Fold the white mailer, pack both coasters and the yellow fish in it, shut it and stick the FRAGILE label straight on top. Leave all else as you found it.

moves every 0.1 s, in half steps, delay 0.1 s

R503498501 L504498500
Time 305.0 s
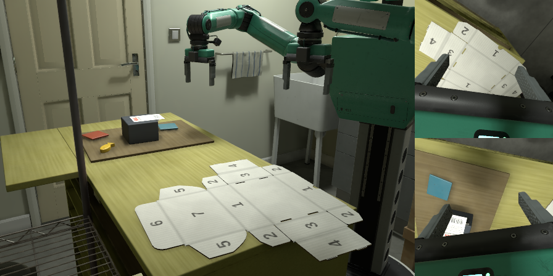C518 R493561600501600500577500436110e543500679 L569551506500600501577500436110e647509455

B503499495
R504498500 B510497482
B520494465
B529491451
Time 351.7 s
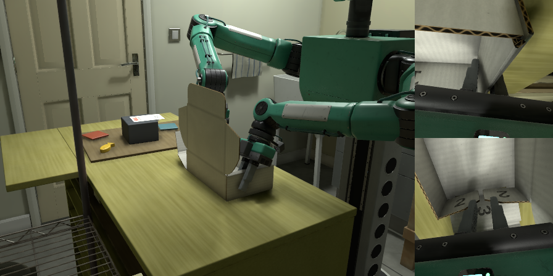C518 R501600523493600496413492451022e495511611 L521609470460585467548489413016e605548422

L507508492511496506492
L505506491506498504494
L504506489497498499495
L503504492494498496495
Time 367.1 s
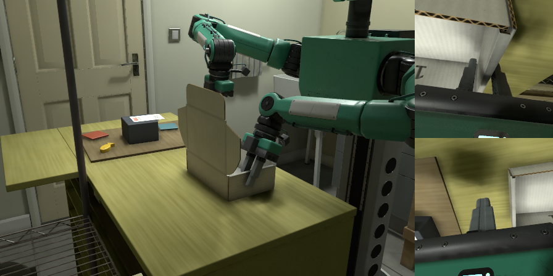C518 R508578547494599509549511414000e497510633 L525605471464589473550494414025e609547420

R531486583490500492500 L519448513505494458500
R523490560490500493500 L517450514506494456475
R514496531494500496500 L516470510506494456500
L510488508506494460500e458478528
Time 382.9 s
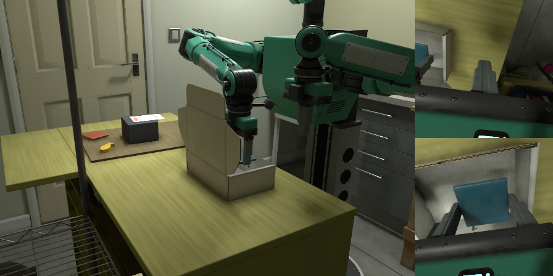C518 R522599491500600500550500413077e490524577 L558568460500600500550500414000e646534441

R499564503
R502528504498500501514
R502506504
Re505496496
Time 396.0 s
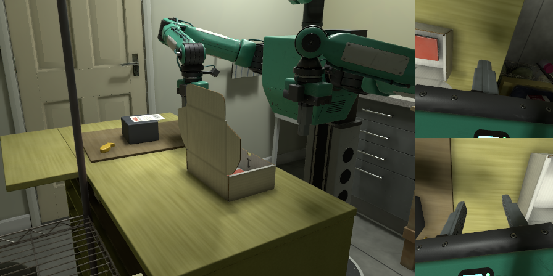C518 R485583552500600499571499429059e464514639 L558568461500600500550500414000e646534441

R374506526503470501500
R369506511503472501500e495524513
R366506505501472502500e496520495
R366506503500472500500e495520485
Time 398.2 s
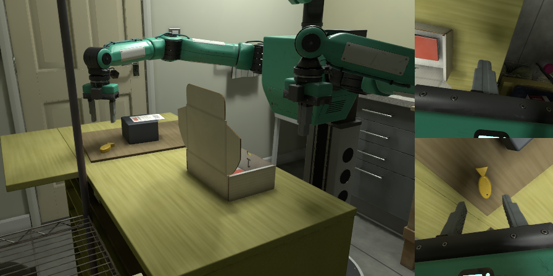C518 R409587556500600500599500484059e461528635 L558568460500600500550500414000e646534441

R501614487
R500602496
R502570504
R502532505499500503467
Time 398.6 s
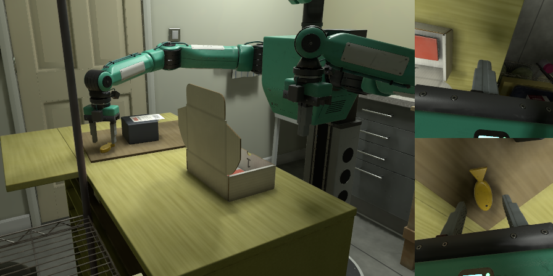C518 R409608554501600500599499483059e461538631 L557568460500600500550500414000e646534441

R502508504
R501502502500500500500
R501498502
hold
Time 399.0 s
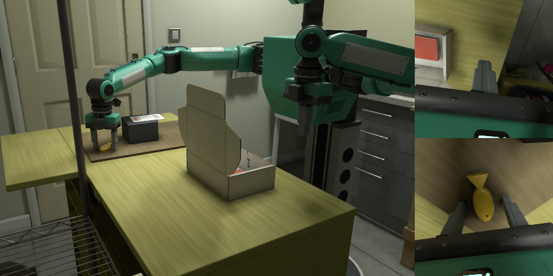C518 R409612554500600500599500483059e461541630 L558568461500600500550500414000e646534441

hold
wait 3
R501498502
hold
hold
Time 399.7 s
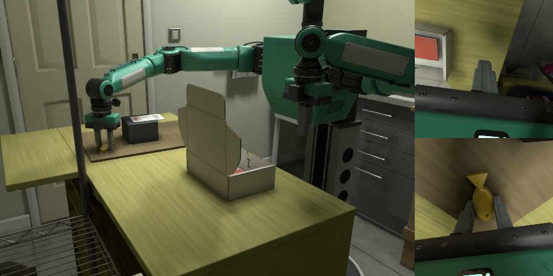C518 R409612554500600500599500483031e461541630 L557568460500600500550500414000e646534441

hold
hold
hold
R502496504
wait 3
R502470504
R503438503
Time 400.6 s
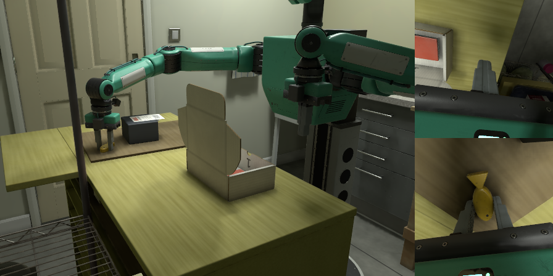C518 R409612554500600500599500483031e461541631 L558568460500600500550500414000e646534441

R510404502500508500500e503450503
R523388503500516500500e504440509
R554396504500524500500e503442527
R588422505499530498500e502452539
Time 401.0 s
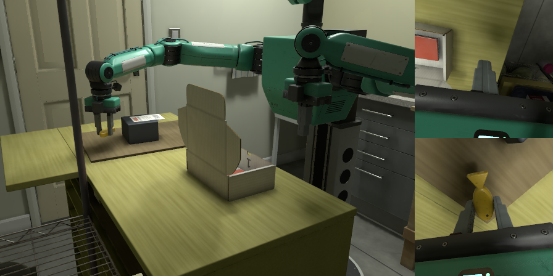C518 R411595554500600500598500478031e461531633 L557568460500600500550500414000e646534441

R610456505499532498500
R621480505499534498500
R627494504499534498500
R629498504499534498500e504482523
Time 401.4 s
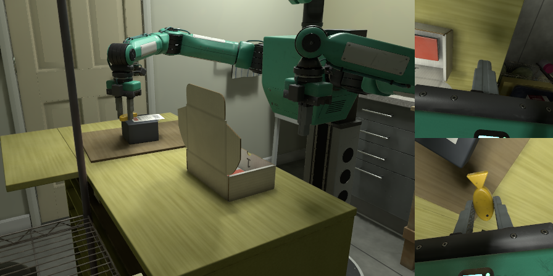C518 R432583555499600500590501456031e462523644 L558568461500600500550500414000e646534441

R629498504499534498500e505478515
R631498503499532498500e504480505
R631498503499532498500e504484494
R629500499501534497500e503484483
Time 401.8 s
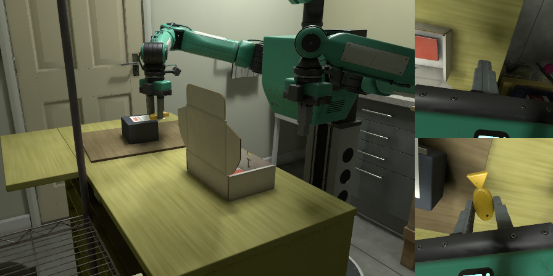C518 R459583555499600500577500436031e463518648 L558568460500600500550500414000e646534441

R625500481499534498500e505482458
R616500456499532498500e506484431
R597502428499528498500e511486403
R576502405499522498500e518490384
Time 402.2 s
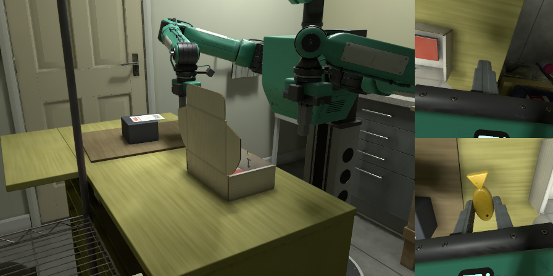C518 R485583551499600500559501419031e464514641 L558568461500600500550500414000e646534441

R559502392499514498500e524500377
R550504388e530508377
R546512387e536514381
R544522393
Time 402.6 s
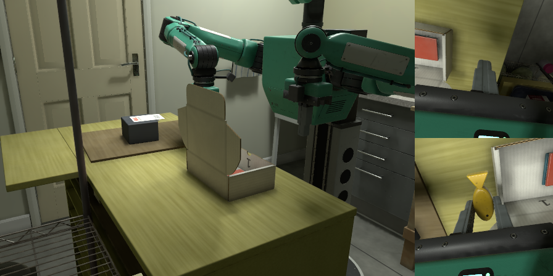C518 R499584529500600501549501413031e469512616 L557568460500600500550500414000e646534441

R536528418
R525528449
R512518477
hold
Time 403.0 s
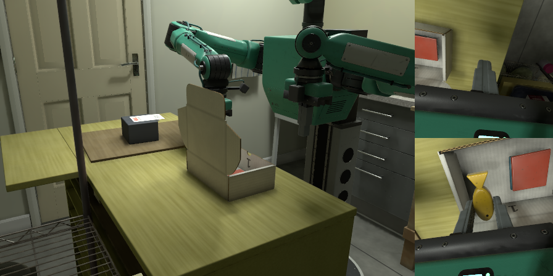C518 R506589511500600501549500413031e476517597 L558568460500600500550500414000e646534441

hold
hold
R501542502
R500586500e499544483
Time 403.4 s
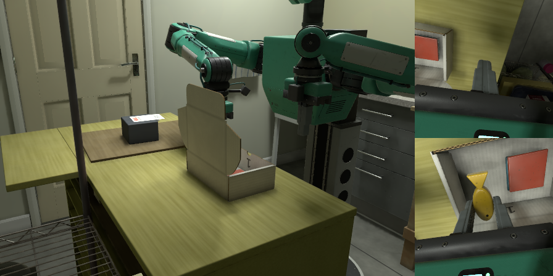C518 R507590510500600500549500413031e476518596 L557568461500600500550500414000e646534441

R501606502
R501594502
R502564504
R500530504498498501514
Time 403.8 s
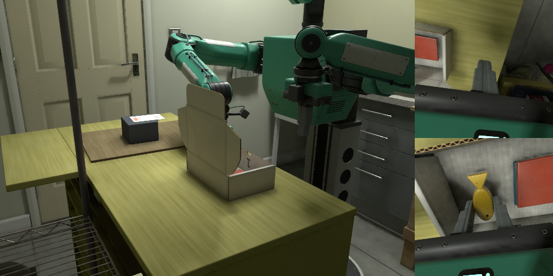C518 R507610509501600500550500413031e476528593 L557568460500600500550500414000e646534441

hold
R502500504500500500500
R501498502
hold
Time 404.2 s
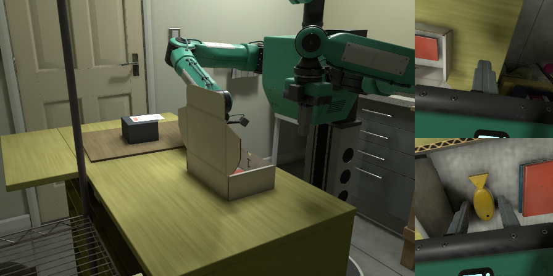C518 R507614510500600500550500413045e475531593 L558568460500600500550500414000e646534441

hold
hold
R504472505
R507444506e503466503
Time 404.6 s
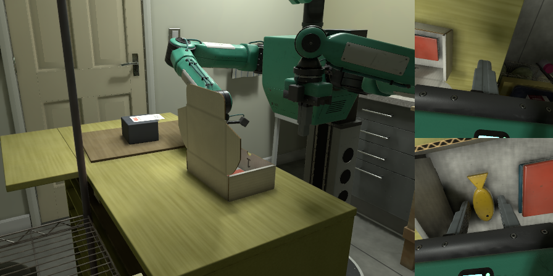C518 R507614510500600500550500413045e475531593 L558568460500600500550500414000e646534441

R508414507e504448509
R510396513 L498496505500496500534
R508388523500492500500 L485494515500476500500
R502392534499480498500 L467490530500452500500
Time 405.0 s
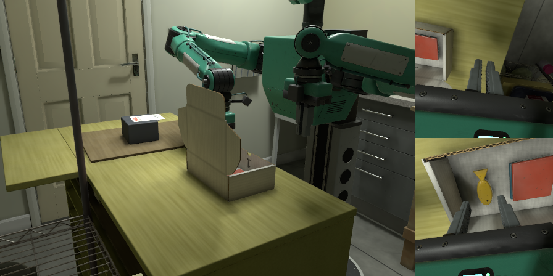C518 R509595511500600500551500414045e476521596 L557568461500600500553500415019e646534441

R493400553497460499500e484454558 L445486544500440500500
R485410570495444498489 L432484554500440500500
R477422581495436498500 L429482561498440501500
R470432586496432500500 L429482561498440501500e408472500
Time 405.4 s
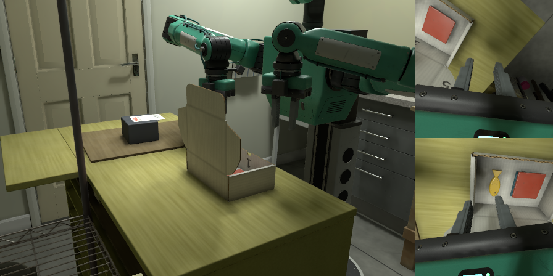C518 R506575523502600497575497434034e472511608 L545566470500600500583500444034e633531439

R458442587494432501500 L430482558501438502500e408470506
R446452585494432501500 L430484558501438502500e410472510
R432466583494432501500 L428484559501440502500e409468517
R424476580495432502500 L428482559500440500500e409470521
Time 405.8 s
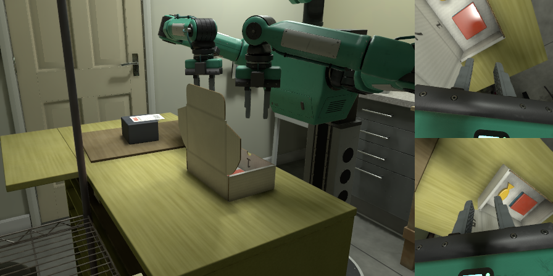C518 R496563540504600493598495479034e466511630 L530563482500600500599500486034e613525440

R419480578493434503500 L430482558500438500500e410472525
R421482573493434503500 L433482556499440503500
R437486559494432505500 L447486548499440503500
R457492541492436506500 L465490533501444502500
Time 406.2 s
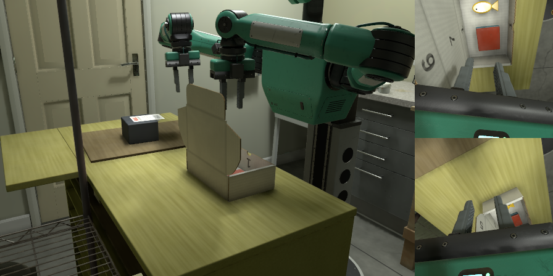C518 R479559556506599489596497528034e463517651 L514559494500600500595500530034e595518445

R480494520495460504500 L482494514501464502500
R496496506 L497498503500486500500
hold
hold
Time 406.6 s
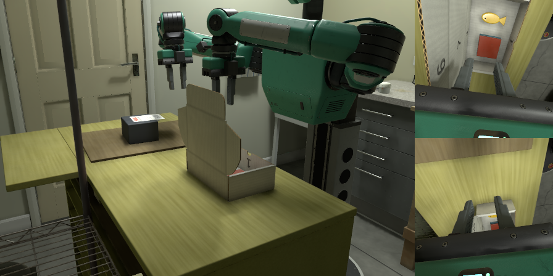C518 R475558560507599488587500550034e463521657 L511559497501600500586500550034e589516447

R503498501500500500500
hold
B498503500
B492513500
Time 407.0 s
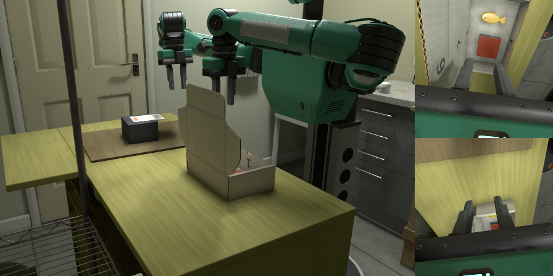C518 R475558560507599488587500550034e463521657 L511559496501600500586500550034e589516447

R504498498 B484526500
B477538499
B472546499
B470549499
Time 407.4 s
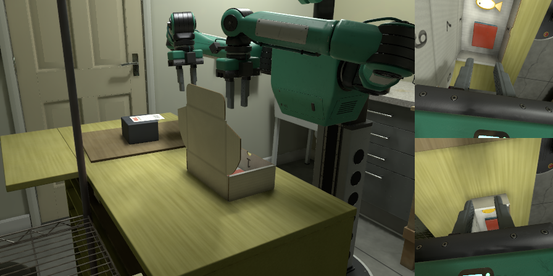C518 R487559553507599488587500550034e473521652 L523559490501600500587500550034e599516442

R501500502 B471548500
B475542500
B481532500
B489519500
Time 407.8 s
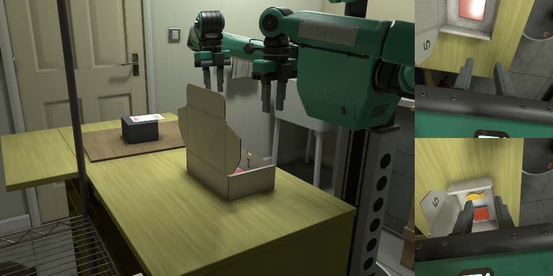C518 R508558542507599488587500550034e493521641 L544558479500600500587500550034e619516431

hold
hold
hold
hold
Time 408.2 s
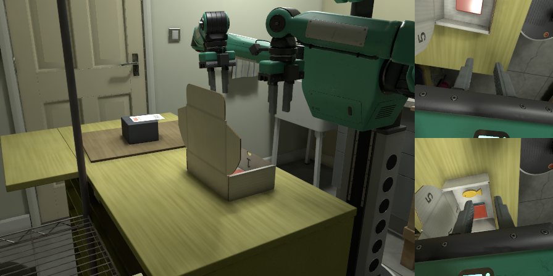C518 R509559541507599488587500550034e498521638 L545559478501600500587499550034e623516428

hold
hold
hold
hold
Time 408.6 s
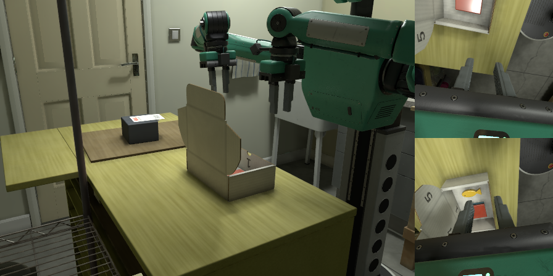C518 R510558540507599488587500550034e498521638 L546558477500600500587500550034e624516428

hold
hold
R491498495 L490498493
R478498486 L478496486
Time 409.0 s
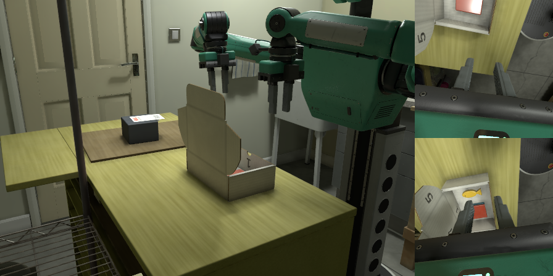C518 R510559541507599488587500550034e498521638 L546559477500600500587500550034e624516428

R463498477 L462498478
R452498471 L453498473
R449496470 L449498470
R451496469500500500500 L449496470500502500500
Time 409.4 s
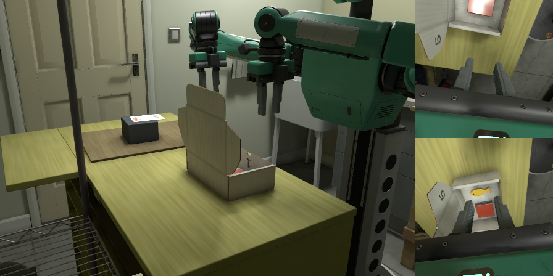C518 R501558535508599488587499550034e497522634 L537558472501600500587499550034e619516430

R451496469e499496459 L449494470
R449496470500502500500 L449494470500500500500
R449494470 L449496470
R451498469 L450498472500500500500
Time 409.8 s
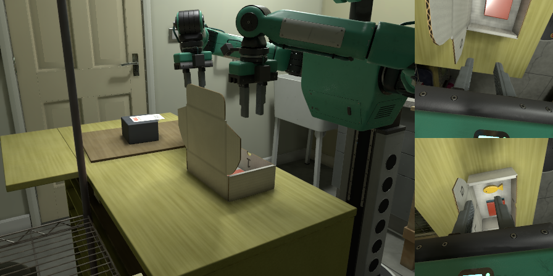C518 R490558528508599488587498549034e497521627 L525558465501600501587499550034e612517433

R454506470 L452504471
R462514473500500500500 L458514475
R478532481 L474534485
R496546491500500500483e499518487 L491548495500500500483e489522500
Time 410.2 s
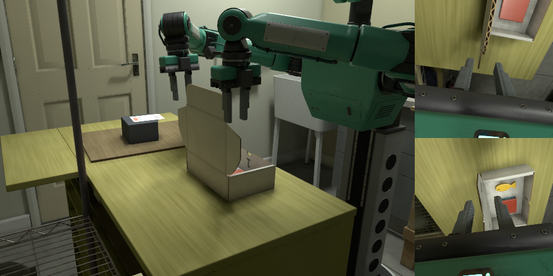C518 R481560522509599489587498549034e497523618 L515560459502600501587498550034e605518437

R506544495 L503544501e493520499
R505530498 L503530503e497512499
R504514500 L503514503
hold
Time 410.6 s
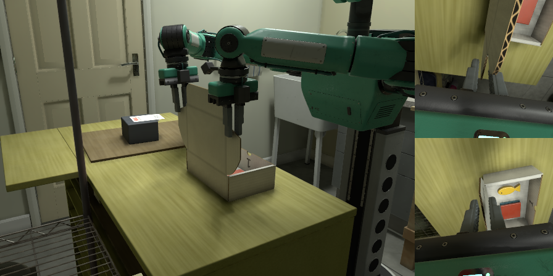C518 R481569521509599489587498549017e497526617 L515569459502600501587498549017e604521436

hold
R503500501500500500483 L503500501500502500483
hold
R503498501 L503498501500500500500
hold
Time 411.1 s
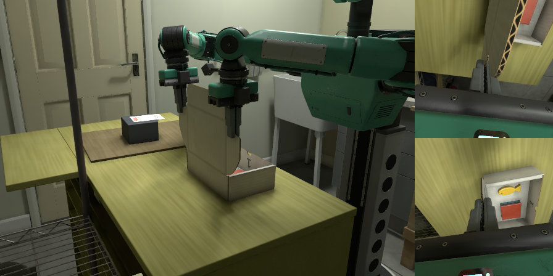C518 R481569521509599489587498549002e497526617 L515569459502600501587498549002e605522436

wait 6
L503496501
R504498498
hold
hold
R503498501
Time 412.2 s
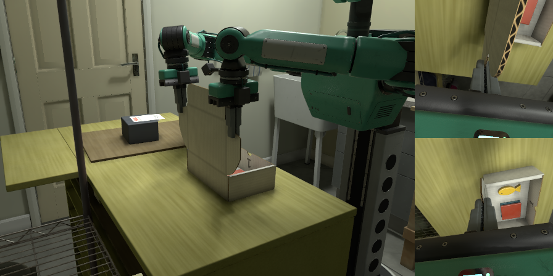C518 R481569520509599489587498549002e497526617 L515569459502600501587498549002e605522436

R505498502501504502500 L503496503500496500500
R509498505501520502500 L507496506500480500500
R516498506501538502500 L511496510498462501500
R523498507501558502500 L515496515498444501500
R527496506501570502500e501488508 L517496519498430501500
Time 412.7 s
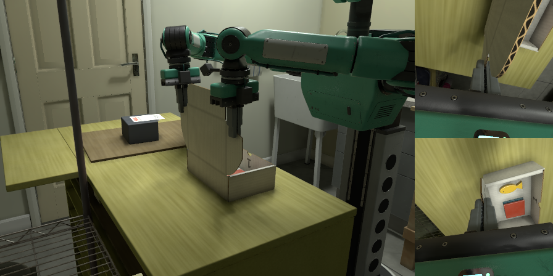C518 R482569521507599488593498536002e496526619 L516569459502600501579498561002e606521436

R529496502500576500500e503482507 L516496521500422500500
R530498499500580500500 L512496523500420500500
R530498493500582500500 L509496525498418501500
R529498491500582500500 L507496525498418501500
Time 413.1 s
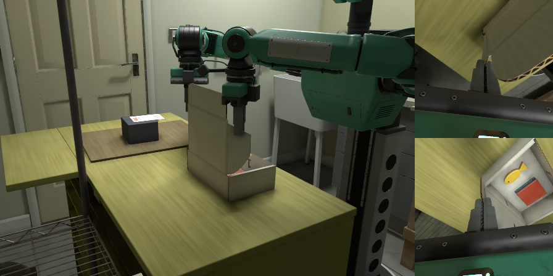C518 R487569522499599487599499483002e497523622 L519569463501600501537499593002e608520435

R527498488500578500500e506480475 L503498527500420500500
R525498487498576501500e507478471 L501498526499424503500e490486511
R524498485497572503500e507482471 L501498526498428505500
R527500488493566508500e505486478 L503500527496434511500
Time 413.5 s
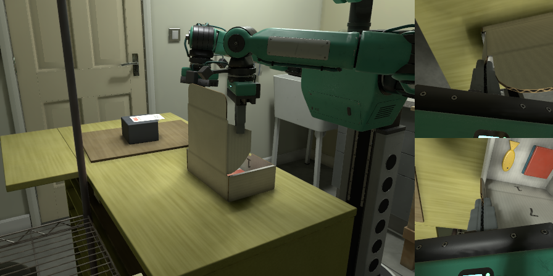C518 R492569519491599490573500432002e498518618 L520569467500600500480500598002e607518436

R533506496486548517500e504488498 L515506528492452521500
R538514507480528529500e501490517 L528512527486472533500
R545522517475510542500e500490529 L539522528478488543500
R547532523472502550500 L545530528471496553500
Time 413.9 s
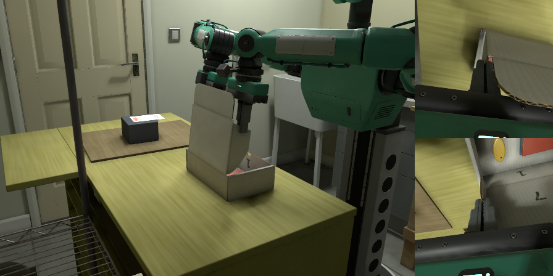C518 R498571519474596487543499410002e499515618 L522571472487599493446499584002e613515433

R547542523470500555500 L545540528468500556500
R542548521470498555500 L542546525467500554500
R536554517470498555500 L535552519467500554500
R531556515471498553500 L528554518469500553500
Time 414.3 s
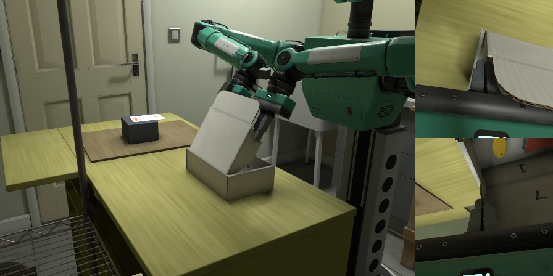C518 R507579524440573468543496410002e498517621 L531579478451582472446496584002e623517428

R526554510472500550500e495558436 L523552516472502550500
R520548506476498544500e501556434 L517546514474502545500e469560503
R515534504483498532500e502544451 L510532513482500532500e452498519
R510520502489498520500e501530469 L503522521489502520500e421408558
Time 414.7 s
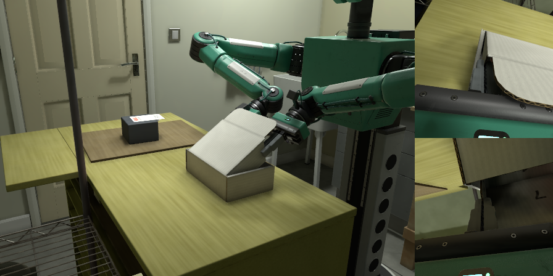C518 R511591526419540457545494411002e497528610 L536590480426553458448494585002e620529427

R507510501494498511500 L499510513493502510500e406340597
R506496499500496500500 L500494504497502499500e450374573
R503480497510496489500 L497480499502502486500e512442517
R499466492520496476500 L495468494509502472500e556476477
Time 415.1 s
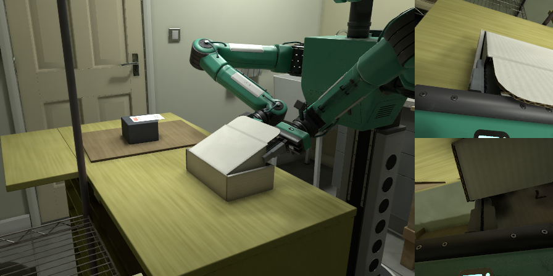C518 R512593527416531455545492411002e498532606 L537592481422544456448493585002e606507440

R496458491525494469514 L491458489512504464514e568480472
R495462494519494474500 L490464493510504469500e550488480
R495476498510498484500 L492476497507502481500e527498488
R497490499506500493500 L496488500
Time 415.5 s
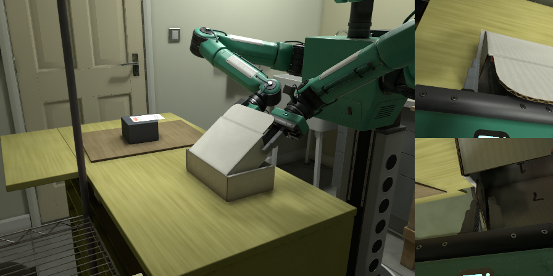C518 R511586526425552459547497412016e498522615 L536586480433564463449497586016e618502435

hold
hold
hold
hold
L501498502
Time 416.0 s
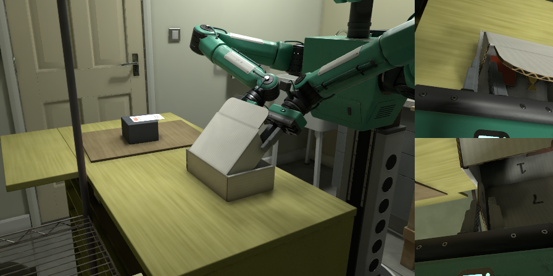C518 R510585525427556460547498412016e498520616 L535584480435567464449498586016e620502435

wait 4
R509490505498502496500 L508488507504496500500
R518482510497504493500 L516480510506494499500
R523478518 L530478508
R523480527497502499500 L542482501504502498500
